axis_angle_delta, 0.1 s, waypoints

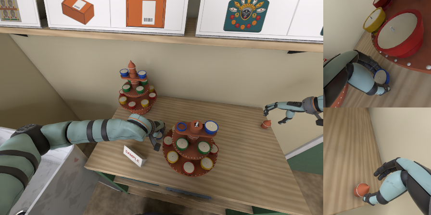R 562 -474 836, 0 0 -100, 77 64 0, 45, tips 12 10 105, 18 68 106, 3 68 105. L 482 38 782, 0 0 -100, -87 50 0, 34, tips 13 -15 105, 18 -62 106, 3 -62 106. Base. Camera 193 3 1289, 67 5 -74, 6 -100 -1

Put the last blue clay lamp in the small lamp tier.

right position: 0.0 0.0 0.0; rotation: 0.57 -0.37 0.73 0.2; gripper: 4.5; thumb: 0.0 -0.1 0.0; index: 0.0 0.1 0.0; middle: 0.0 0.1 0.1
left position: 0.0 0.1 0.1; rotation: 0.88 -0.44 0.19 0.5; gripper: 1.9; thumb: 0.1 -1.0 -0.2; index: 0.0 0.4 -0.1; middle: 0.0 0.1 -0.1
base: 0.1 0.0 0.1
